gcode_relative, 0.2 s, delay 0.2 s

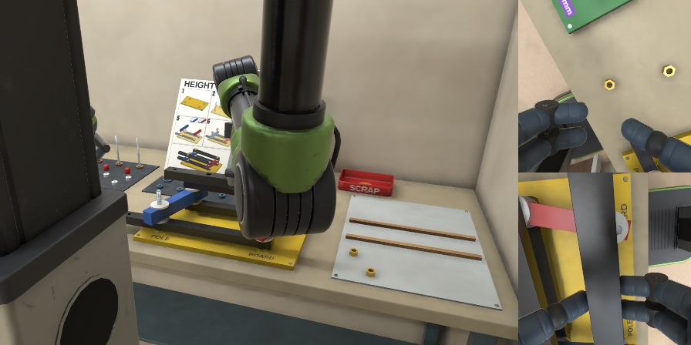R 458 -48 132, -10 0 -99, -99 2 10, 19, tips 0 -19 129, 12 18 130, -12 18 130. L 436 338 124, -6 4 -100, 85 -51 -7, 27, tips 0 22 130, 12 -22 131, -12 -22 131. Base. Camera -316 -300 496, 89 25 -38, 28 -96 2

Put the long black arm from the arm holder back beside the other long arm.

T1 G91 G1 X-7.0 Y32.4 Z-3.6 A0.0 B0.0 C0.0 S4.6
T2 G91 G1 X0.0 Y0.0 Z0.0 A0.0 B0.0 C0.0 S27.4
